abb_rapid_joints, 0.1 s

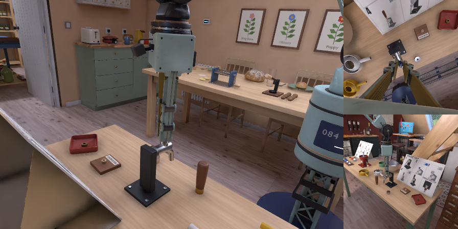R joints 21 46 90 0 45 -168, 830 -311 165, 0 0 -100, -55 -84 0, 19. Torso joints 156. Camera 1210 48 421, -69 -62 -37, -68 73 7
MoveAbsJ [21.3,45.7,89.6,0.2,44.9,-168.1], vmax, fine, tool0;
g_MoveTo 18.7;
Set_torso [155.7];

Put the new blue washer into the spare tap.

g_MoveTo 32.0;
